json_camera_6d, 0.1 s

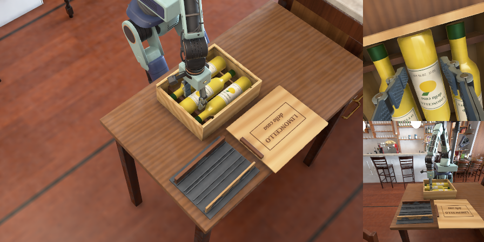R 47 -82 1495, 2 49 87, -67 -64 37, 62. Base. Camera 1287, 1 -53 -85
{"arm": {"position": [0.047, -0.082, 1.495], "rotation": [-0.740, 0.593, -0.317, -0.672, -0.639, 0.374], "gripper": 0.062}, "base": [0.000, 0.000, 0.000]}

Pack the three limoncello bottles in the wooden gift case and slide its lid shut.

{"arm": {"position": [0.045, -0.099, 1.464], "rotation": [-0.740, 0.593, -0.316, -0.672, -0.639, 0.373], "gripper": 0.062}, "base": [0.000, 0.000, 0.000]}
